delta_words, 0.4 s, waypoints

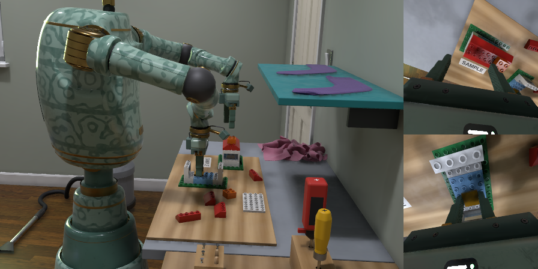R 5 499 1427, 1 100 0, -10 0 -99, 31. L 115 392 1693, 0 100 1, 17 1 -98, 78. Base. Camera 551, 1 25 97, 100 -2 0

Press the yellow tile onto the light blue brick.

R down 1 tipaway 0 open 11 L near 1 tipaway 0
